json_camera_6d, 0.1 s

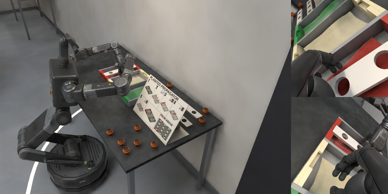R -181 -164 1954, 0 81 59, -54 -50 68, 16, tips 15 31 124, 24 62 125, 6 62 125, -10 40 66, -21 39 60. L -228 -247 2220, -1 81 59, -55 -49 67, 72, tips 15 -3 124, 24 -90 126, 6 -90 125, -10 -40 66, -21 -39 60. Base. Camera 1157, 1 -81 -59
{"right": {"position": [-0.181, -0.164, 1.954], "rotation": [-0.843, 0.316, -0.436, -0.538, -0.496, 0.681], "gripper": 0.016, "thumb": [0.015, 0.031, 0.124], "index": [0.024, 0.062, 0.125], "middle": [0.006, 0.062, 0.125], "ring": [-0.010, 0.040, 0.066], "little": [-0.021, 0.039, 0.060]}, "left": {"position": [-0.228, -0.247, 2.220], "rotation": [-0.836, 0.315, -0.450, -0.549, -0.495, 0.673], "gripper": 0.072, "thumb": [0.015, -0.003, 0.124], "index": [0.024, -0.090, 0.126], "middle": [0.006, -0.090, 0.125], "ring": [-0.010, -0.040, 0.066], "little": [-0.021, -0.039, 0.060]}, "base": [0.000, 0.000, 0.000]}

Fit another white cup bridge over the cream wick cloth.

{"right": {"position": [-0.181, -0.164, 1.954], "rotation": [-0.843, 0.317, -0.435, -0.538, -0.497, 0.681], "gripper": 0.017, "thumb": [0.015, 0.031, 0.125], "index": [0.024, 0.062, 0.125], "middle": [0.006, 0.063, 0.125], "ring": [-0.010, 0.040, 0.066], "little": [-0.021, 0.039, 0.060]}, "left": {"position": [-0.227, -0.252, 2.215], "rotation": [-0.836, 0.316, -0.449, -0.549, -0.495, 0.673], "gripper": 0.072, "thumb": [0.015, -0.003, 0.124], "index": [0.024, -0.091, 0.126], "middle": [0.006, -0.090, 0.125], "ring": [-0.010, -0.040, 0.066], "little": [-0.021, -0.039, 0.060]}, "base": [0.000, 0.000, 0.000]}
